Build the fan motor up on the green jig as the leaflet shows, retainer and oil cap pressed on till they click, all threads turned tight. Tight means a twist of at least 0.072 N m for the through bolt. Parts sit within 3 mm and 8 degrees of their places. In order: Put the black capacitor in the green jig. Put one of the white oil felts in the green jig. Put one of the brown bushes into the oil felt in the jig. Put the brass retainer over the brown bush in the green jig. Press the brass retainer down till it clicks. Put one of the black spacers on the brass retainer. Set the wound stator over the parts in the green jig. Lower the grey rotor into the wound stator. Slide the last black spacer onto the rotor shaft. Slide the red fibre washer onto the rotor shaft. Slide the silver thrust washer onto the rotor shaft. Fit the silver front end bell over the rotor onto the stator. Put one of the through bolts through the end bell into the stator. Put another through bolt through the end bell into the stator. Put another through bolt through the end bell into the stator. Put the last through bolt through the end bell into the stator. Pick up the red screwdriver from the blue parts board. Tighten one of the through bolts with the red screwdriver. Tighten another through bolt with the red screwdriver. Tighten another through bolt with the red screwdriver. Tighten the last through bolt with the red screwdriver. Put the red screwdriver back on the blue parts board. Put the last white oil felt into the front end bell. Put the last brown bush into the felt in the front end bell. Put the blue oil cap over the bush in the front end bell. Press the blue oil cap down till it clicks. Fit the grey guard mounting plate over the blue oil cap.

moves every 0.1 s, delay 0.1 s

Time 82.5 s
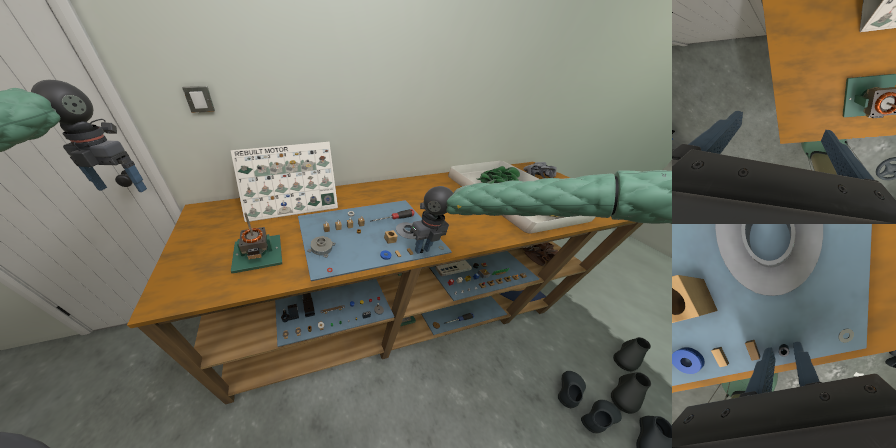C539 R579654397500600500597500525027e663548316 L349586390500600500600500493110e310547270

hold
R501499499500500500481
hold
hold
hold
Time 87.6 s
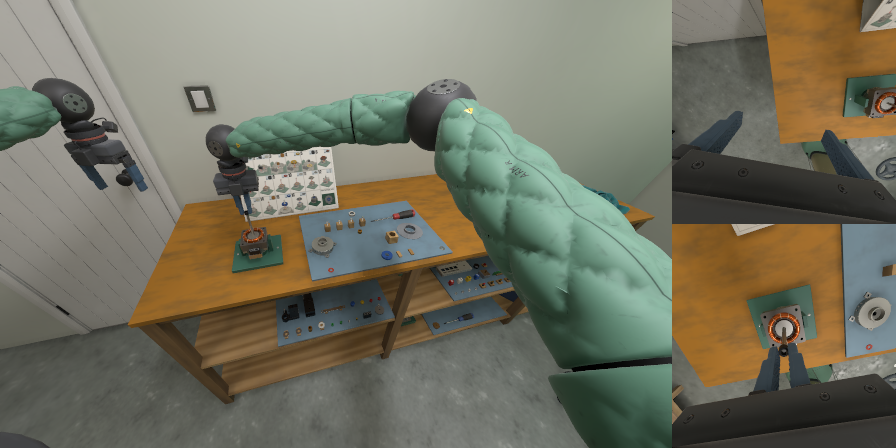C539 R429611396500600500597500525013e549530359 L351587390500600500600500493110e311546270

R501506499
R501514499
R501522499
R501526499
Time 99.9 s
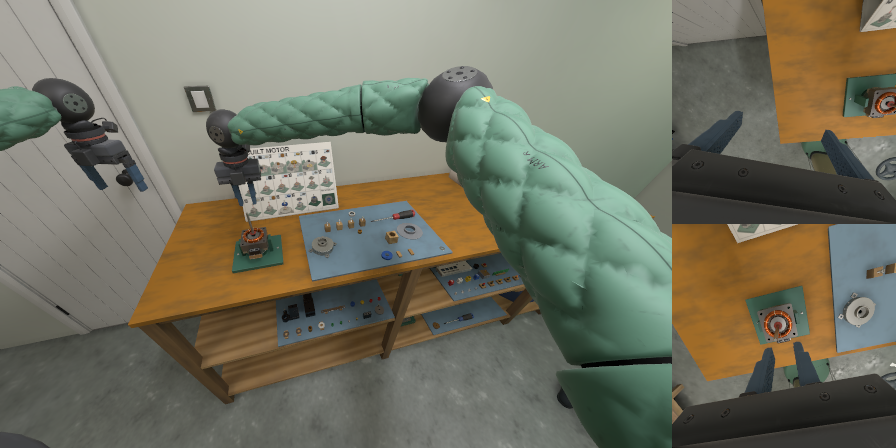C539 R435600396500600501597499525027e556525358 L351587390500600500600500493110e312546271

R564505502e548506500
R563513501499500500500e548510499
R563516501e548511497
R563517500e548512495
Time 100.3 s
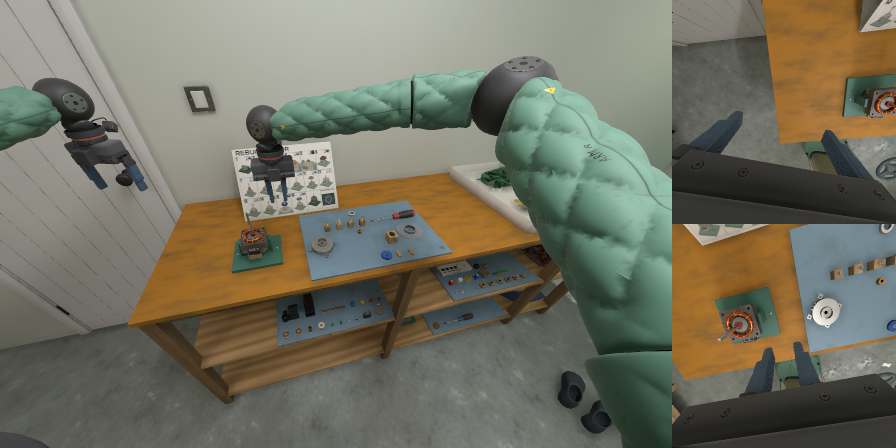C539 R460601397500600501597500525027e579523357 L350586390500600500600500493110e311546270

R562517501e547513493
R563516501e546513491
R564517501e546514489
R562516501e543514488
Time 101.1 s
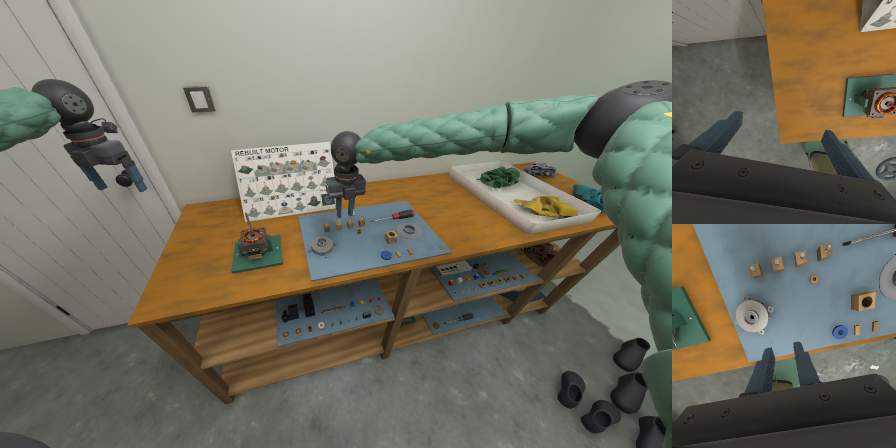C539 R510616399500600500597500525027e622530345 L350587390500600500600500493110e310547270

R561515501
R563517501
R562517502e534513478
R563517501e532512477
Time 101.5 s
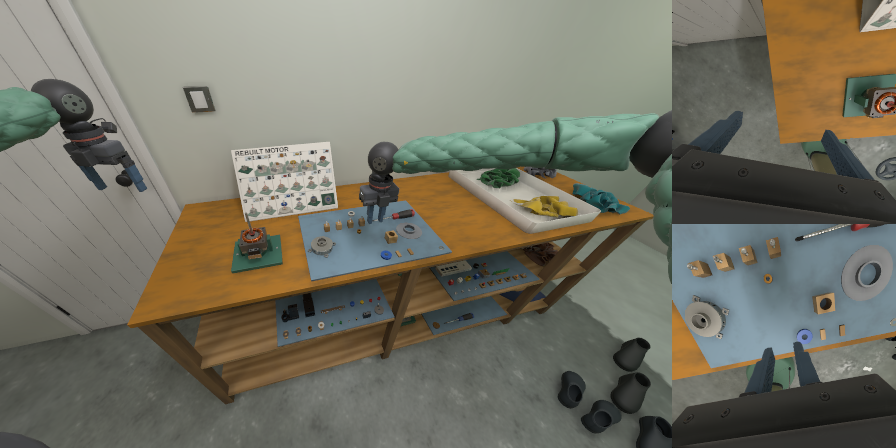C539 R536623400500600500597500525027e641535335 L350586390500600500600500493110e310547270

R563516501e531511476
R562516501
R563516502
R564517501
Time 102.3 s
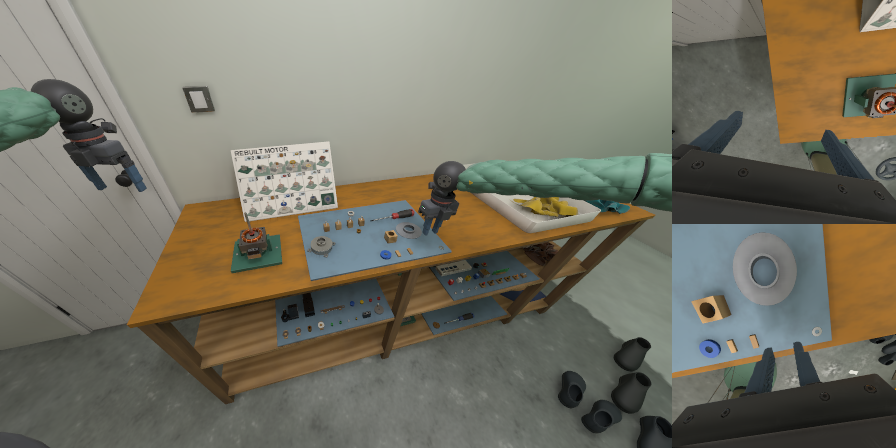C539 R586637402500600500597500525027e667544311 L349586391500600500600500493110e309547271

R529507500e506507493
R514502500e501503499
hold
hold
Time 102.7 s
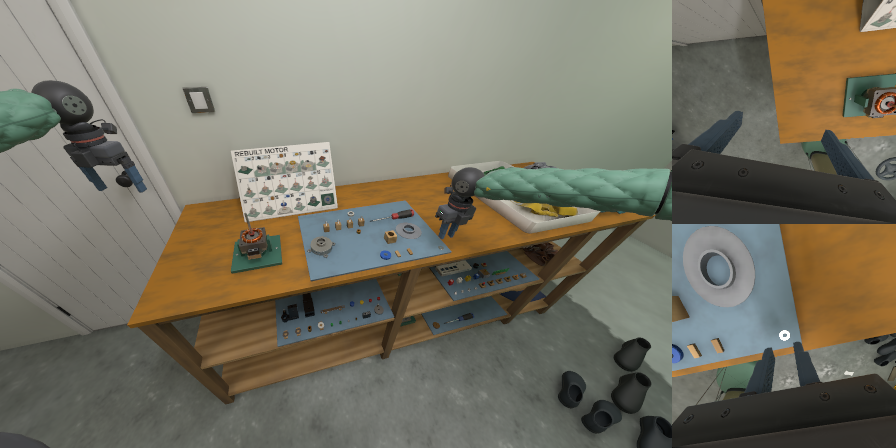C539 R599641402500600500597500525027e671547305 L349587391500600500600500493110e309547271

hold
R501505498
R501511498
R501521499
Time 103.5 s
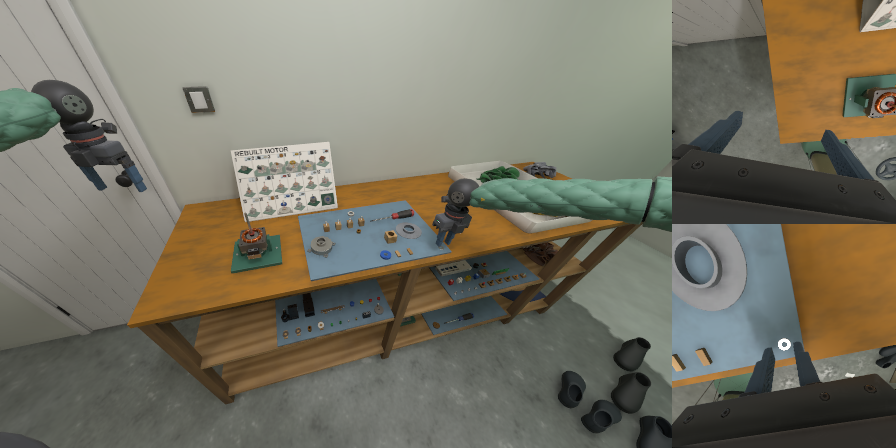C539 R599652402500600500597500525027e670551307 L349586391500600500600500493110e309547271

R501507498e495503507
R501503498
R501501499
hold
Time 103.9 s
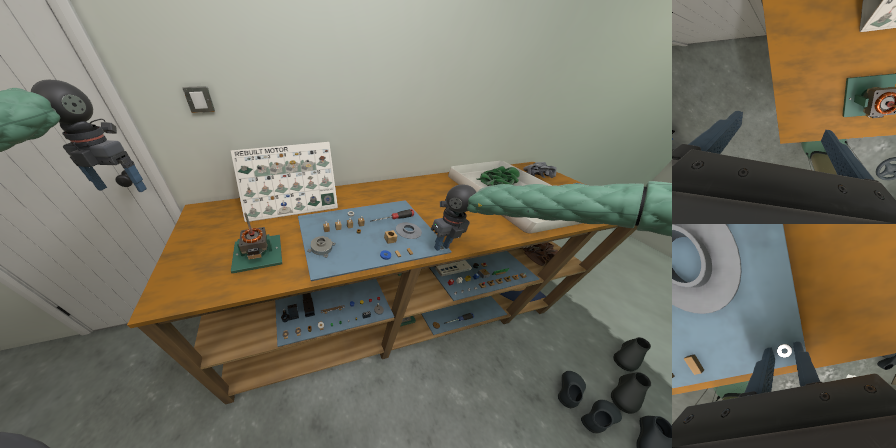C539 R599656402500600500597500525027e670552308 L349586391500600500600500493110e309547271

hold
R501501499500500500497
hold
hold
R501501499500500500497
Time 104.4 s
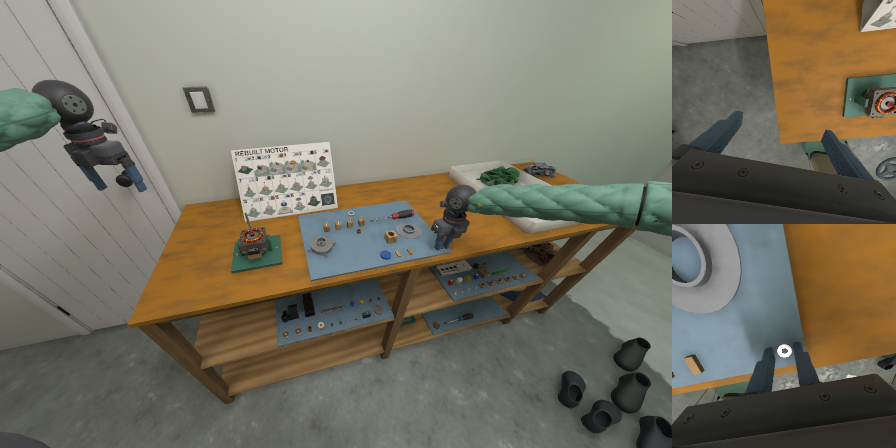C539 R599656403500600500597500525024e670552308 L349586391500600500600500493110e310547271

hold
R501501499500500500497
hold
R501501499500500500497
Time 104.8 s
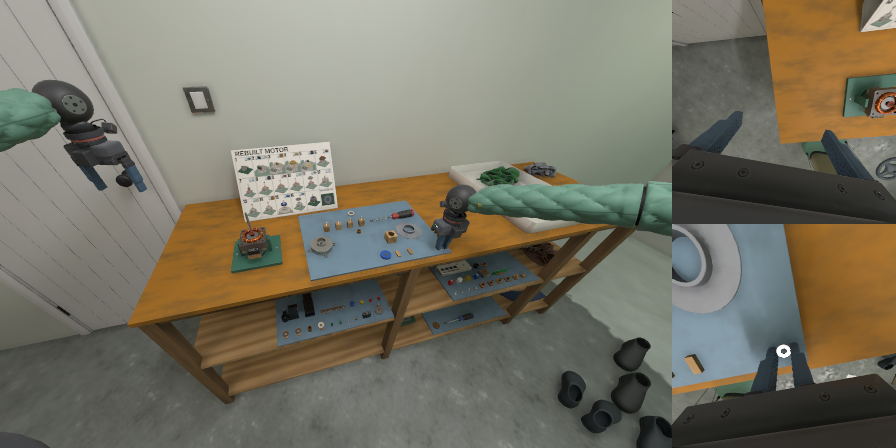C539 R599656402500600500597500525018e670552308 L349586391500600500600500493110e310547271

hold
hold
R501501499500500500496
R501501499500500500509
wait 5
R500492499
R495482499
R478470499
R459466497e483485520
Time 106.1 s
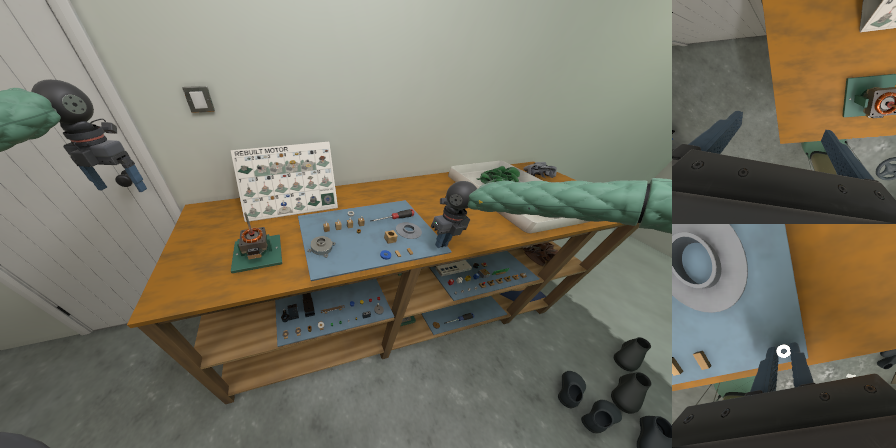C539 R597651402500600500597500525018e670551308 L349586391500600500600500493110e309547271

R444470496e475484529
R438476497
R435480497
R436481497e464491536
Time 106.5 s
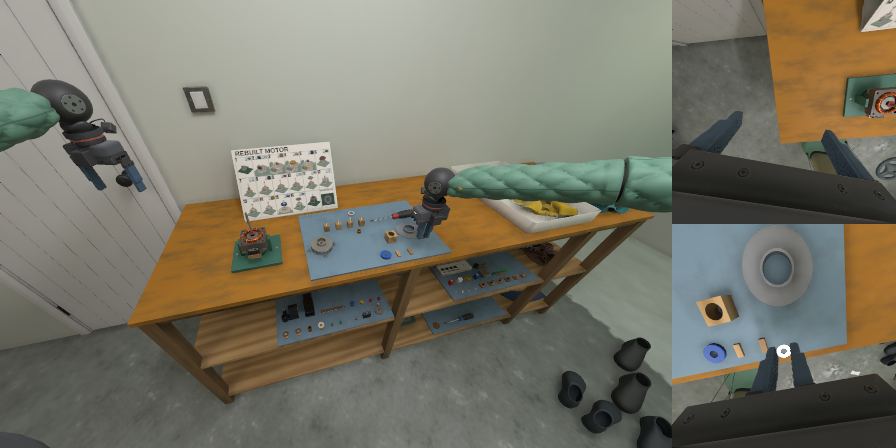C539 R574640402501600500597500525018e663545317 L349586391500600500600500493110e310547271

R437481496
R436480496
R435480496e457493535
R435481496e455493534
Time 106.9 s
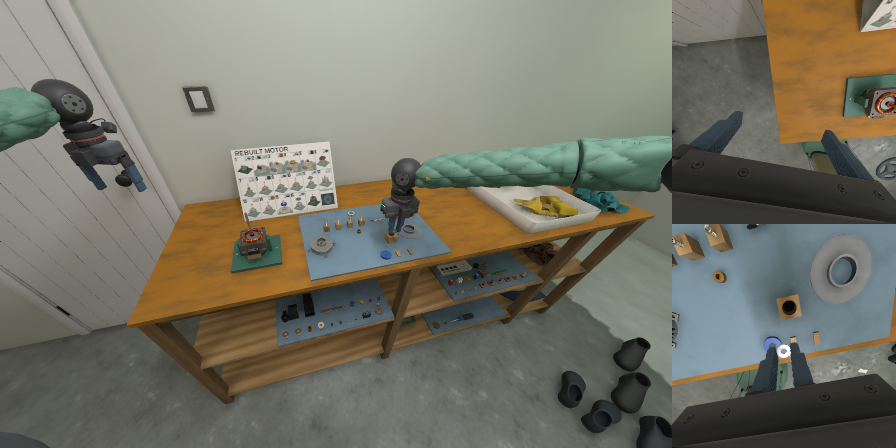C539 R548633400500600500597500525018e649541329 L349586390500600500600500493110e310547270

R435481497e452492533
R435482496e451493531
R436480497e447492530
R436480496
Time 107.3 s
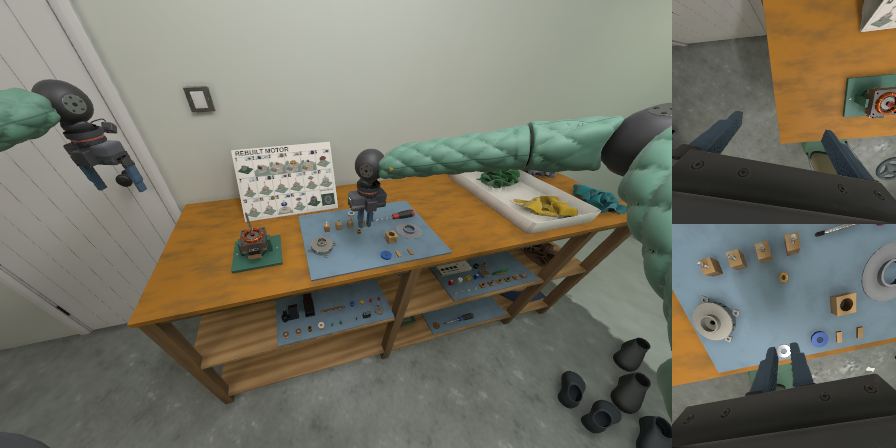C539 R521626399500600500597500525018e632536341 L349587390500600500600500493110e310547270

R437480496
R436481496
R436480497e442495521
R435480497e439494519
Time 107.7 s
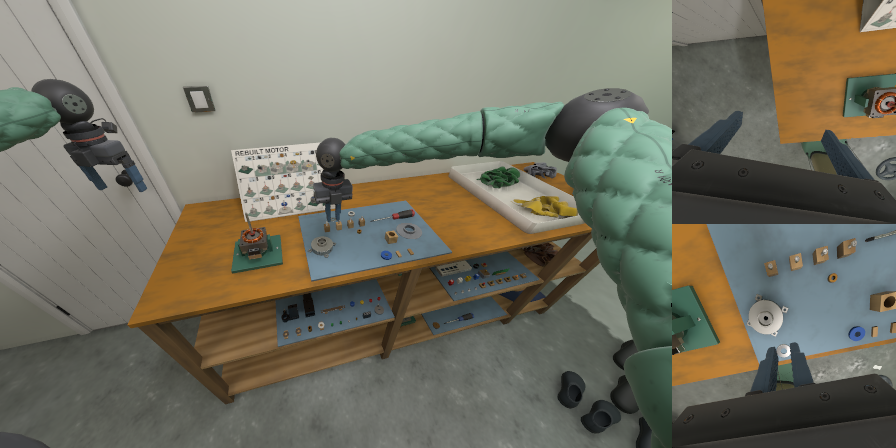C539 R494618398500600500597500525018e611533351 L350587390500600500600500493110e310547270

R437480496e440496516
R437481496e439499514
R437481496e437500512
R436480496e435500509
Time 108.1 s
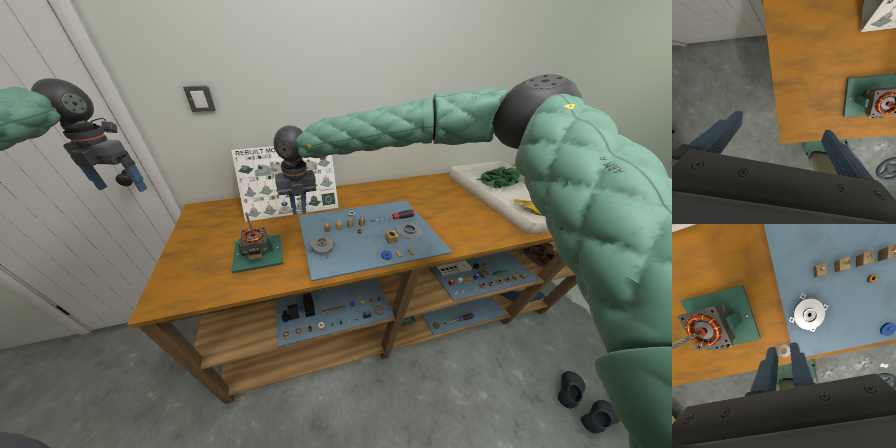C539 R468610397500600500597500525018e589529357 L350586390500600500600500493110e311546270

R436480496e434500506
R437482496
R439488497
R445497496
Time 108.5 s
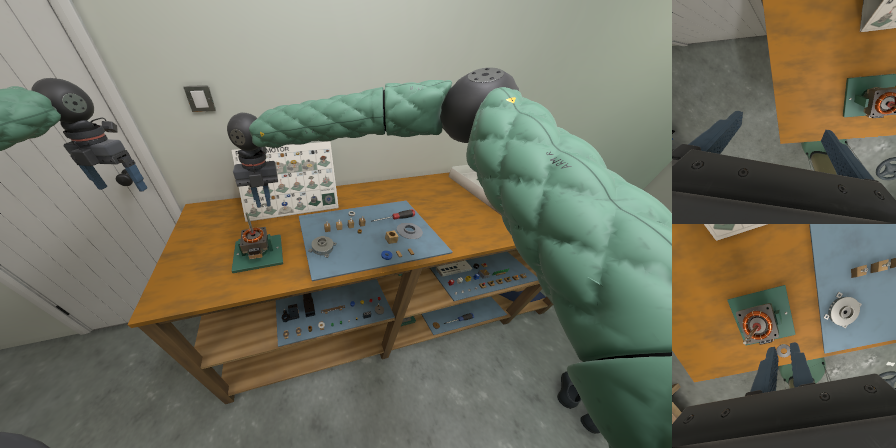C539 R441603396501600499597500525018e564526359 L350586390500600500600500493110e311546270

R466508497
R489516498
R502512500
hold
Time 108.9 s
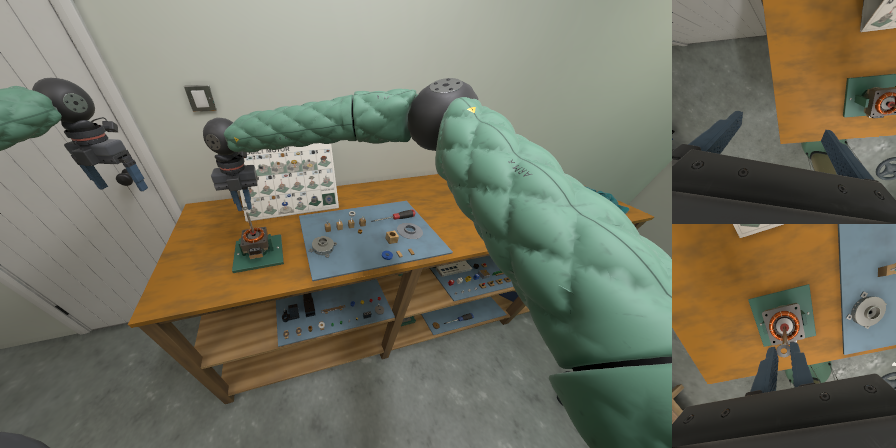C539 R429608396500600500597500525018e551530359 L351587390500600500600500493110e312546271

R502498499
hold
R500499498
hold
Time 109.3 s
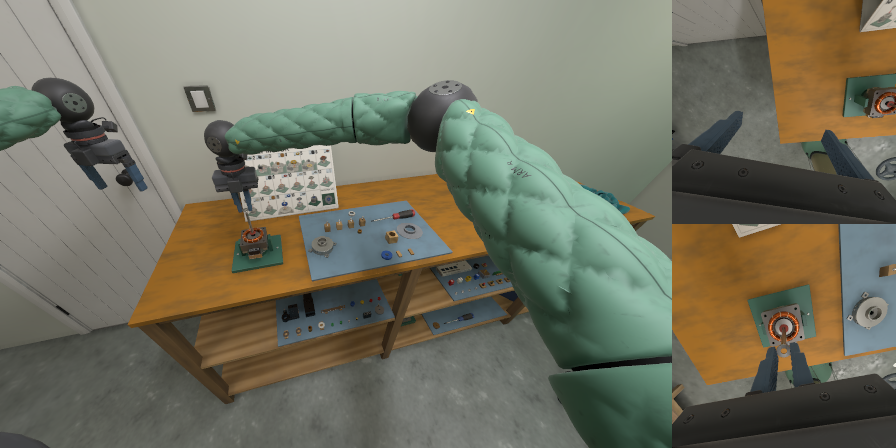C539 R429608396500600500597500525018e550531359 L351586390500600500600500493110e311546270

R501500499
R502503499
R502504499
R501504499
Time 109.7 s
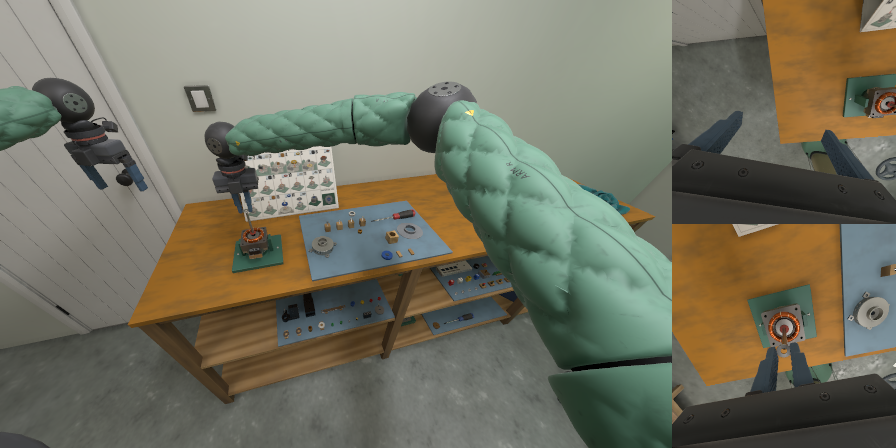C539 R429609396500600500597500525018e550531359 L351586390500600500600500493110e311546270

R500503499
R501504498
R501506498
R501511499
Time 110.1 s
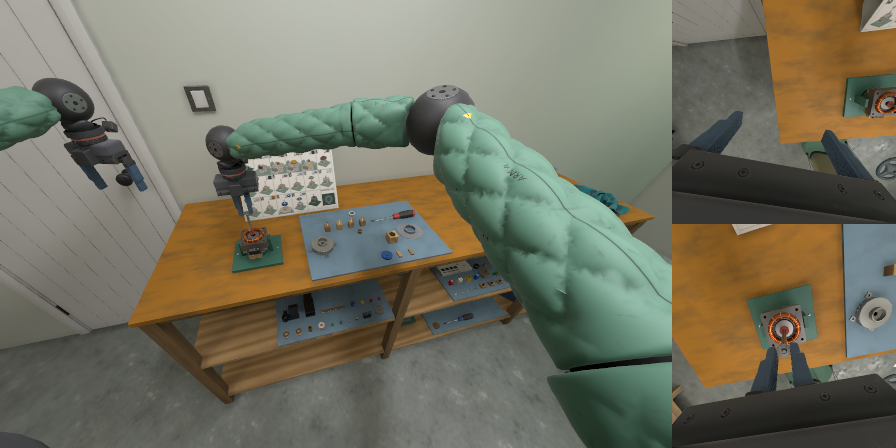C539 R429612396500600500597500525018e550533360 L351586390500600500600500493110e311546270

R501517499e488515502
R502522499e489516502
R501525498
R501525498
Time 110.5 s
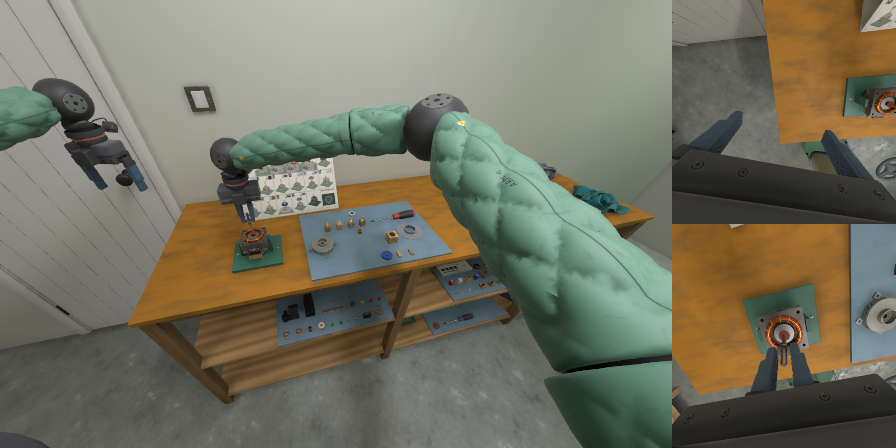C539 R429620396500600500597500525018e549536360 L351587390500600500600500493110e311546270

R501524499
R502520499
R501513499500500500510
hold
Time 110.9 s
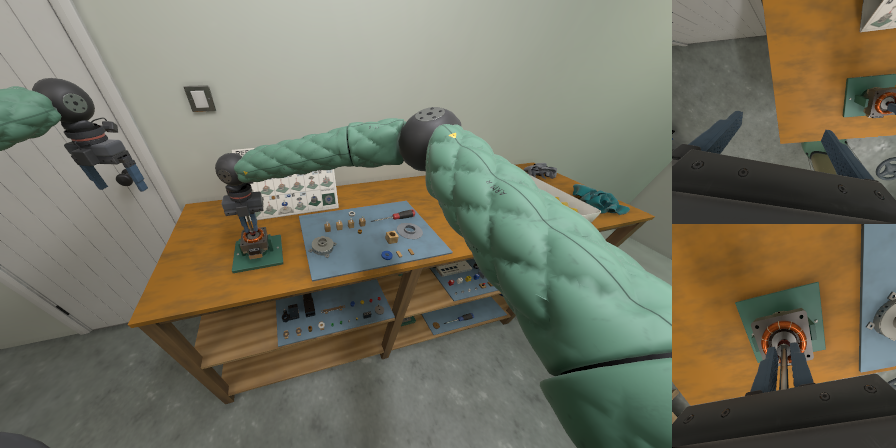C539 R429630395500600500597500525018e548541361 L351587390500600500600500493110e311546270

R501500499
hold
hold
hold
R501489499
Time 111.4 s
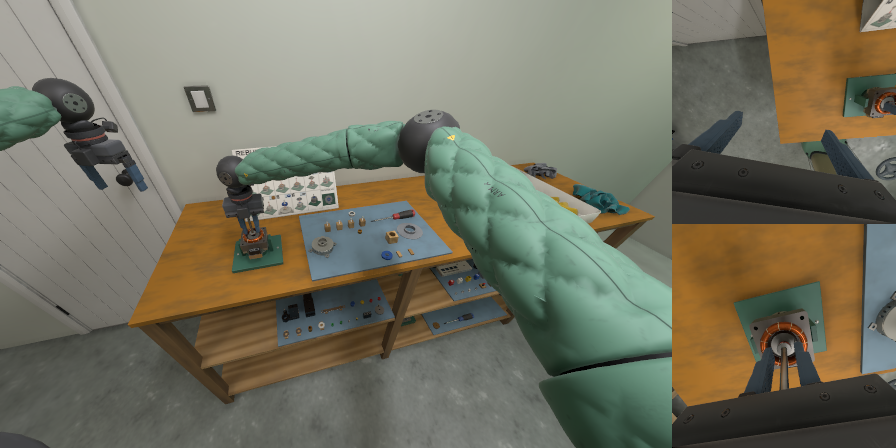C539 R429631396500600500597500525028e548543361 L351587390500600500600500493110e311546270

R501477498
R501459498
R502446498
R508438500e502474495
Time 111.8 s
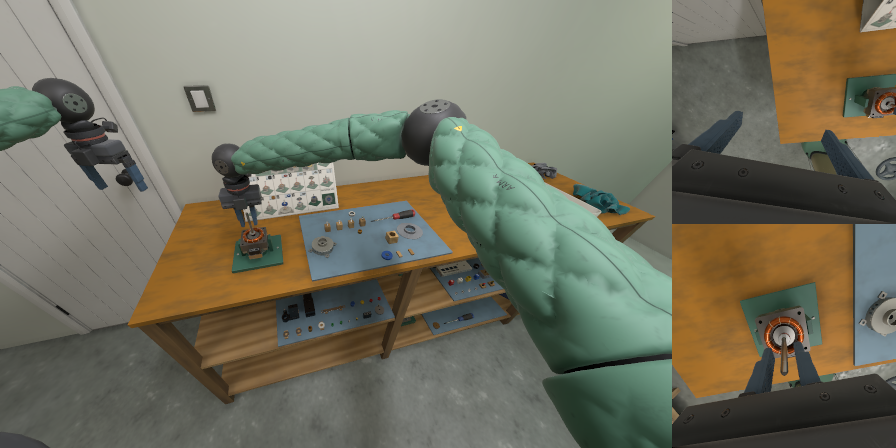C539 R429619395500600500597500525028e549538360 L351587390500600500600500493110e311546270

R517443501e509474495
R536467503
R552497505500500500518
R560522506
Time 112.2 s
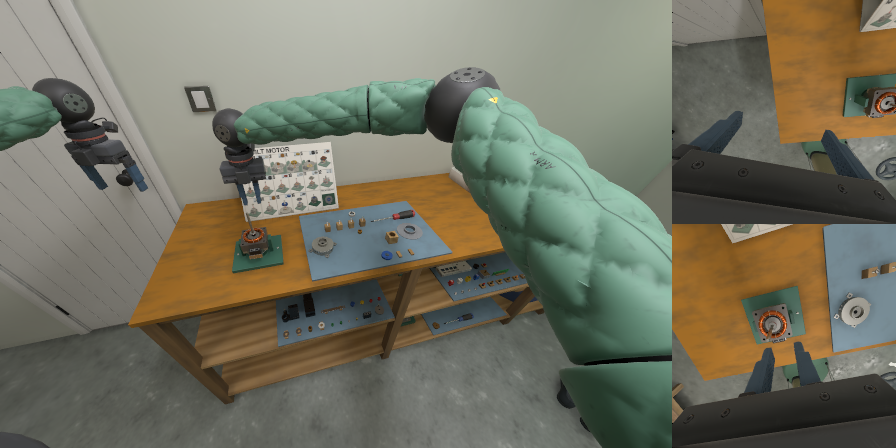C539 R439602397500600500597500525028e557526359 L351587390500600500600500493110e312546271

R558532506
R554536504e536521502
R553537504e536520500
R553536504e536522499
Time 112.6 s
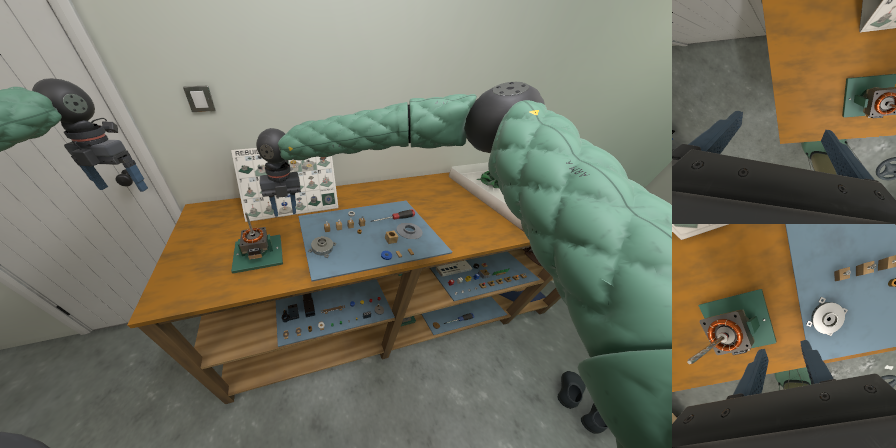C539 R462615399500600500597500525046e577531359 L350587390500600500600500493110e311546270

R553538504e535523498
R549540504e530525498
R541540503e522527499
R527535502e510524501
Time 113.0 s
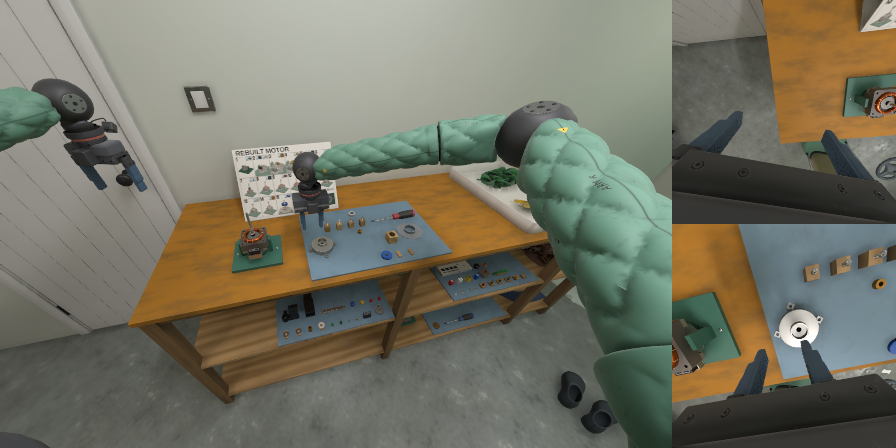C539 R482632401500600500597500525046e594538357 L350586390500600500600500493110e311547270

R513525501e501518502
R504512499
hold
hold
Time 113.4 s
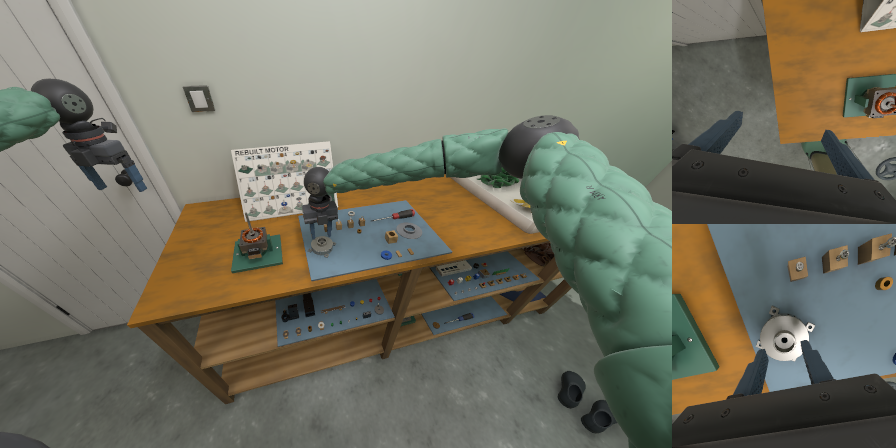C539 R487641402500600500597500525046e599544357 L350587390500600500600500493110e311547270

hold
R501498499
hold
R501501499
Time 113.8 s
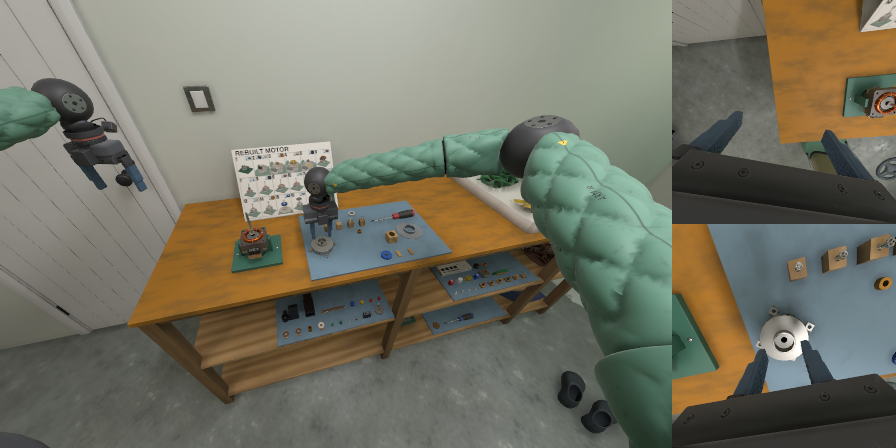C539 R487641402500600500597500525046e599544357 L350586390500600500600500493110e311546270

R501506499
R501511499
R501514499
R501514499
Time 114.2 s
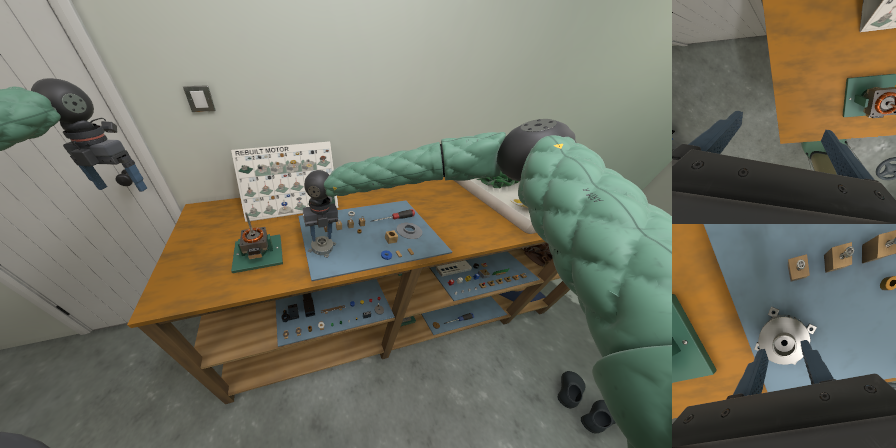C539 R487645402500600500597500525046e599546357 L350586390500600500600500493110e311547270

R501512499
R501507499
R501502499
R501499499
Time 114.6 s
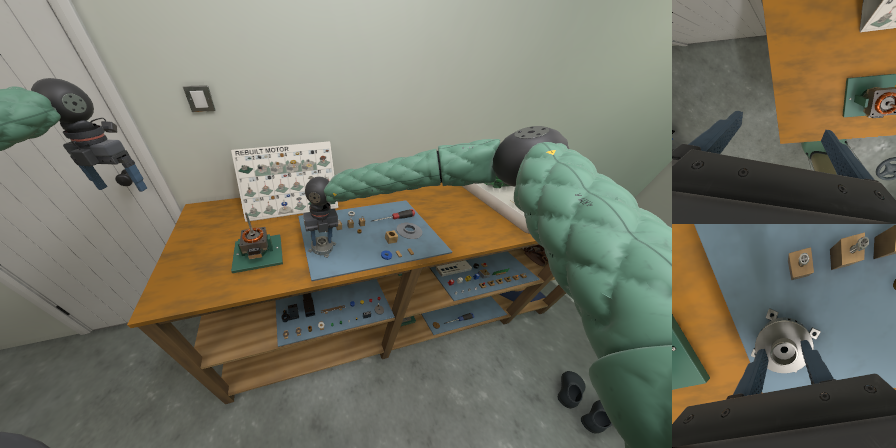C539 R487649402500600500597500525046e598549358 L350586390500600500600500493110e311546270

hold
hold
R501499499500500501479
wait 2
R501498499
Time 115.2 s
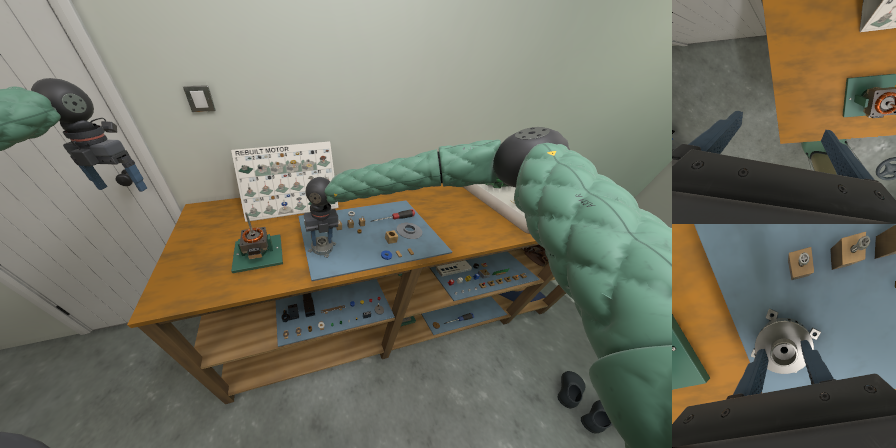C539 R487650402500600500597501525038e598549358 L350586390500600500600500493110e311547270

hold
hold
R501493499
R501486499
R500472499
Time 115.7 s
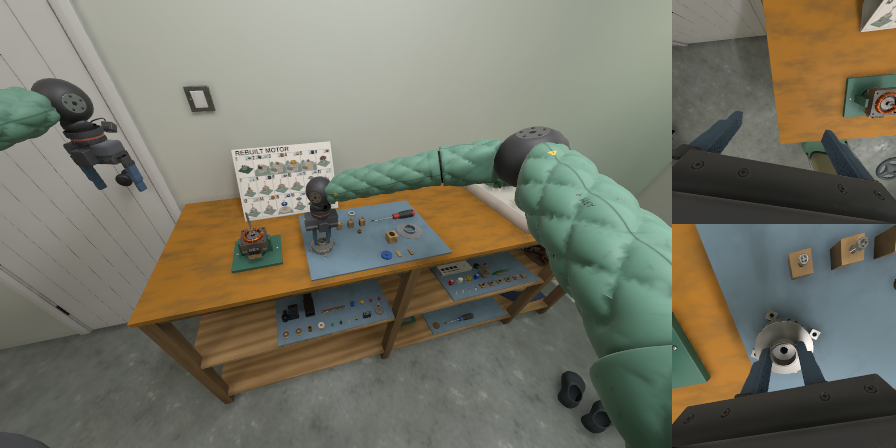C539 R487648402500600500597501525035e599549357 L350586390500600500600500493110e311547270

R499456498e495478499
R494444498500498500500e492474499
R486441497500495500500e487476500
R478444496500492499500e479480502
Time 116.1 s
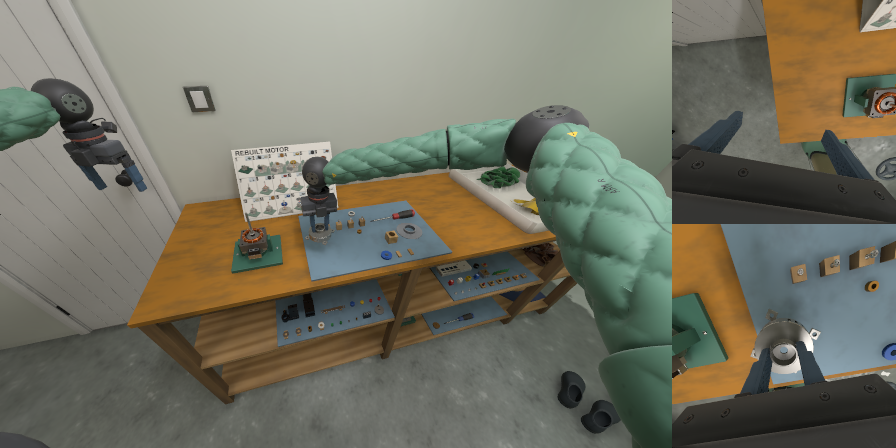C539 R485631402499600500596501527035e599540356 L350586390500600500600500493110e310547270

R469446496500490500500e470481504
R462451495500488500500
R457455494500486500500
R454460493500485500500
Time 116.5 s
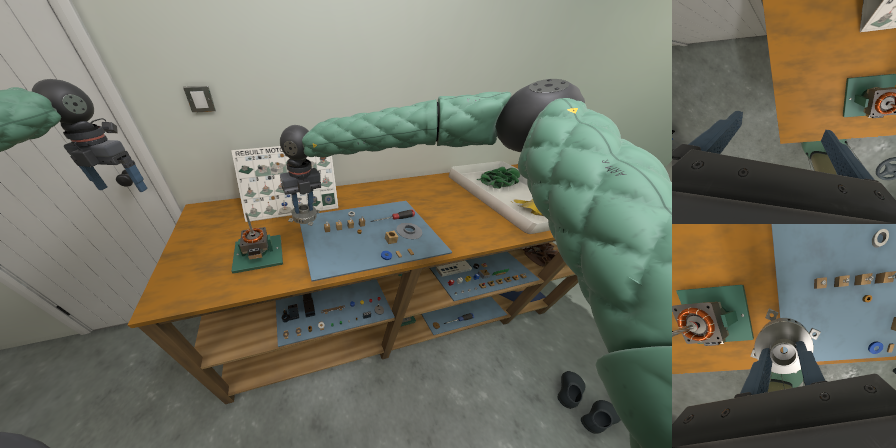C539 R472610401500600500591500541035e591530357 L350587390500600500600500493110e311547270

R450462493500484500500
R449465493500484500500e447494504
R449465493501484500500e446494502
R449468493501483501500e444496501
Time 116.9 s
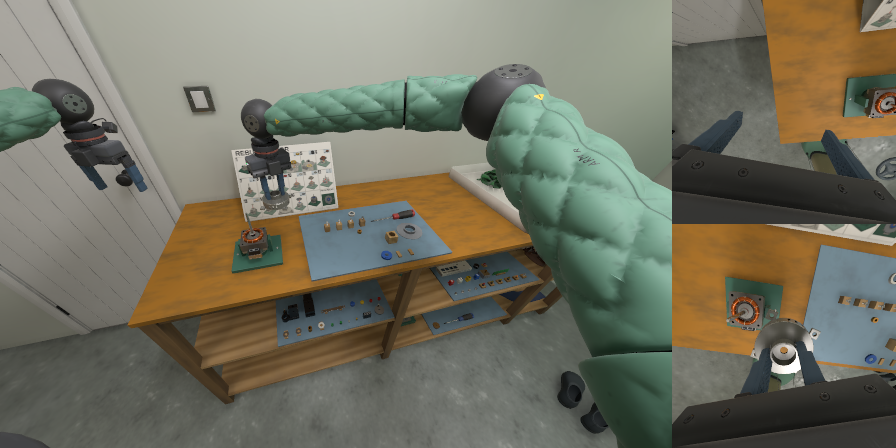C539 R451595398500600499580500561035e573525358 L350587390500600500600500493110e311546270

R447473492500482501500e442501500
R455492493500485501500e448509501
R470519495501491500500
R488539498501496500500
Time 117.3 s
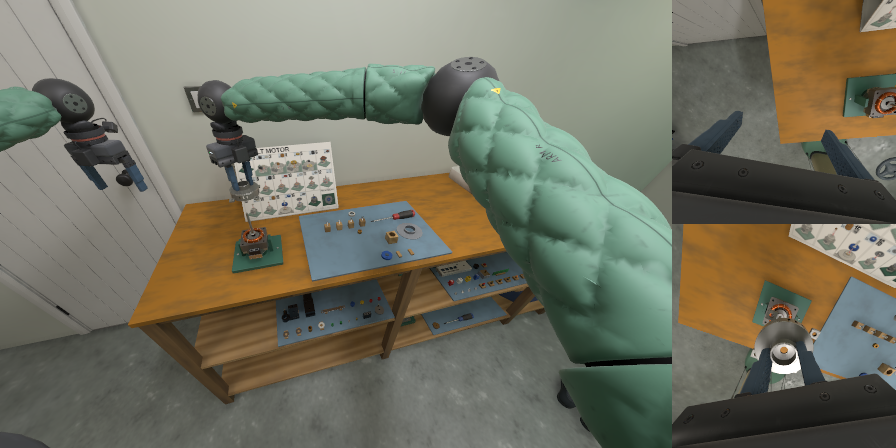C539 R431589396500600500564500577035e555523358 L351587390500600500600500493110e312546271

R498541499
R501533499
R501524498
R501515498
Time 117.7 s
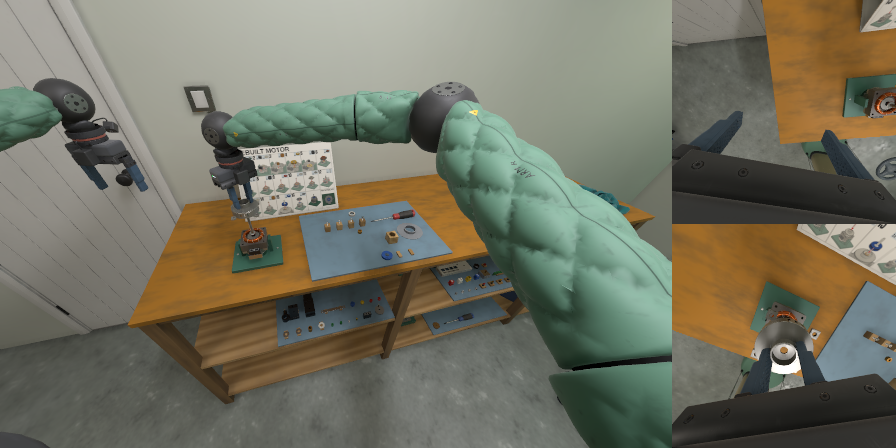C539 R429605396500600500562500578035e551531359 L351587390500600500600500493110e311546270

R500506498
hold
hold
hold
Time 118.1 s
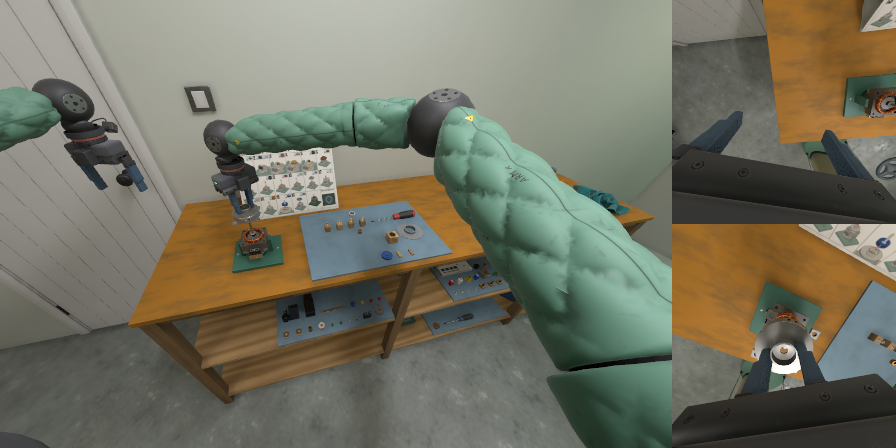C539 R429608396500600500562500578035e551534360 L351587390500600500600500493110e311546270

hold
hold
R502497498
hold
hold
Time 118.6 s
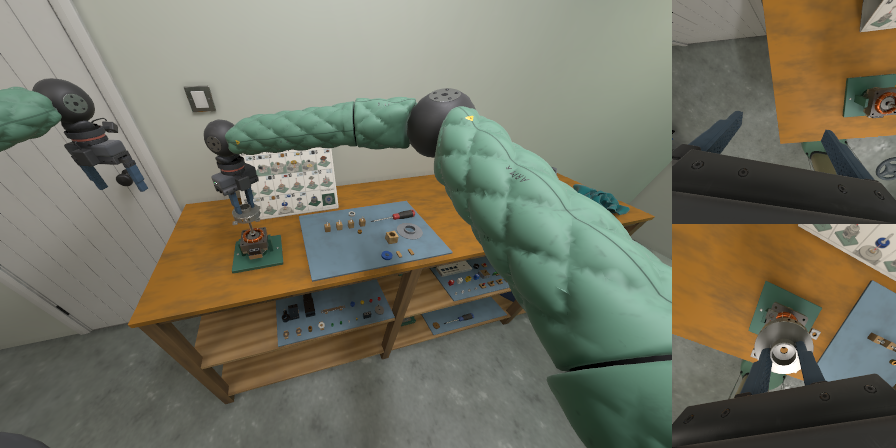C539 R429608396500600500562500578035e551534360 L351587390500600500600500493110e311546270

hold
R501502499
R501505499
R501505499
R501503499
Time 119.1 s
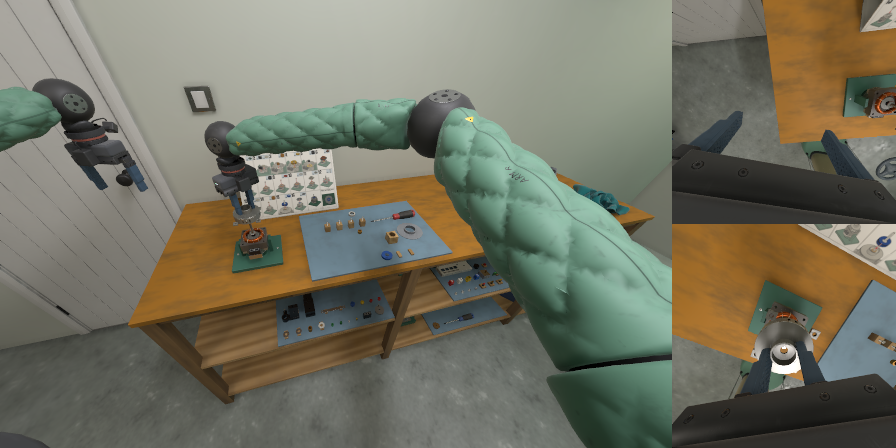C539 R429609396500600500562500578035e551535360 L351587390500600500600500493110e311546270

R501503498
R501503498
hold
hold
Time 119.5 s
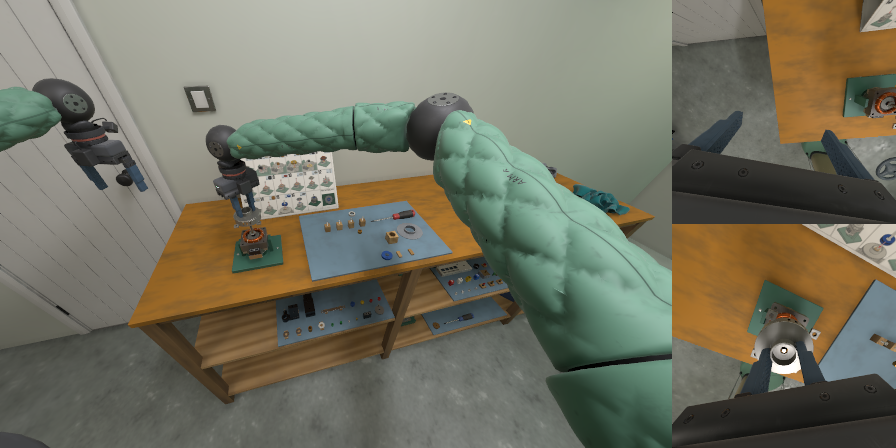C539 R429611396500600500562500578035e551536360 L351587390500600500600500493110e311546270

hold
R501506499
R501514499
R501521498
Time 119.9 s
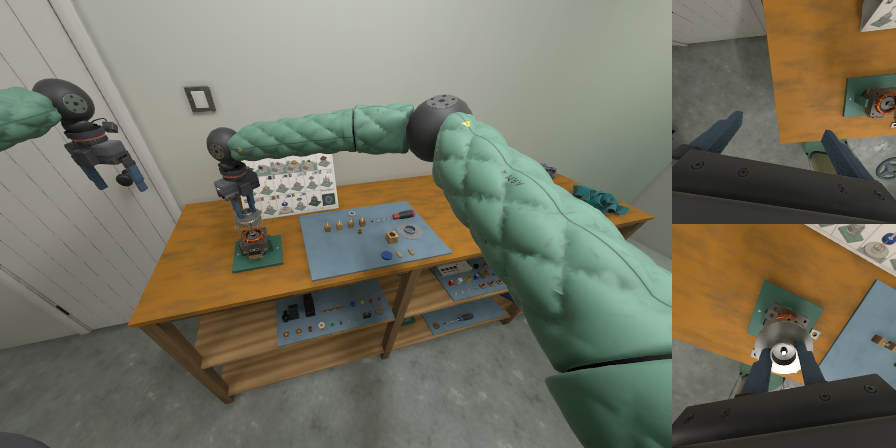C539 R429613396500600500562500578035e550536360 L351587390500600500600500493110e311546270

R501524499e490517501
R501524499
R501520499
R502513498
